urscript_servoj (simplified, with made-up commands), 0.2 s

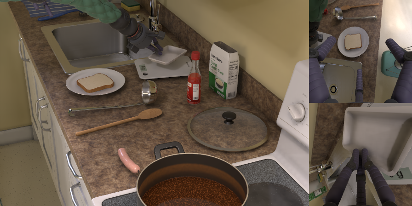R joints -6 70 21 40 126 -8 66, 850 -7 72, 70 20 -69, -13 -91 -40, 7. L joints 4 6 27 112 55 36 70, 468 47 272, 21 -74 -64, -88 -43 20, 102. Torso joints 379. Camera 176 -1693 869, 32 81 -49, 93 -36 0
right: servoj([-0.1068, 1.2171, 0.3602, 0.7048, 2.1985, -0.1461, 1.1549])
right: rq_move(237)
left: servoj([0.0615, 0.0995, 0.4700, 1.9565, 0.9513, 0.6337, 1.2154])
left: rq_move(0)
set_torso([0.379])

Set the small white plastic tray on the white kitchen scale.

right: servoj([-0.0927, 1.2873, 0.3599, 0.6290, 2.2196, -0.1391, 1.1240])
right: rq_move(236)
left: servoj([0.0615, 0.0993, 0.4686, 1.9565, 0.9495, 0.6360, 1.2176])
